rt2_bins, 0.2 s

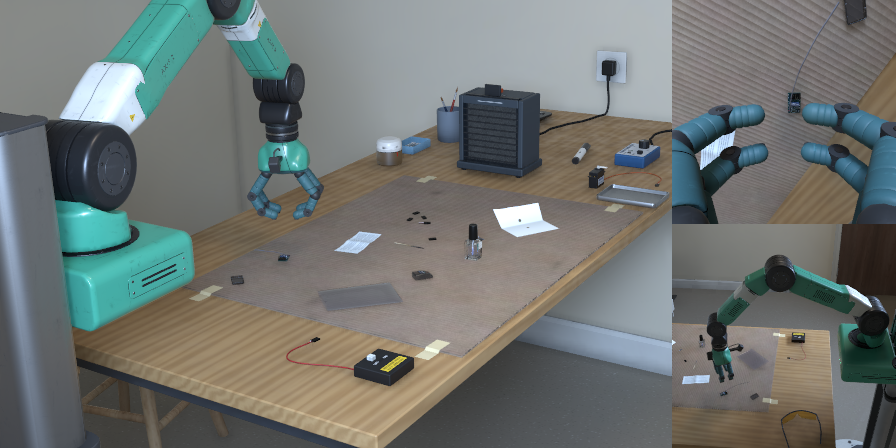R 622 95 88, 0 -1 -100, -46 89 0, 27, tips 18 -22 131, 18 22 131, -18 22 131, -18 -22 131. Camera -916 -1122 752, 77 55 -33, 57 -82 -4

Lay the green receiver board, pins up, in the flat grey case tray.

0 135 138 121 129 127 130 199 128 128 128 128 128 128 128 128 128 128 128 128
